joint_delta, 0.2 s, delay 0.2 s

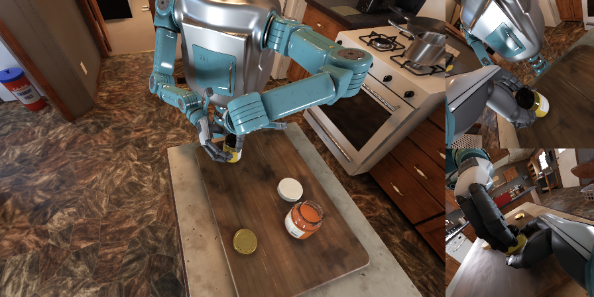R joints 43 -3 -59 93 21 -38 86, 443 242 64, -16 93 -34, 99 17 0, 52, tips 15 14 124, 21 80 125, 4 81 125. L joints 110 49 -102 86 134 -94 -99, 441 246 110, 0 0 -100, 72 69 0, 64, tips 17 -7 124, 21 -86 126, 4 -86 125. Torso joints 287. Camera 818 404 576, -55 -28 -79, -48 88 2

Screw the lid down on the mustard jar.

R499500500501499499500485t502538489i499476495m500486497 L512569496572490615660501t499500500i500499500m500499500
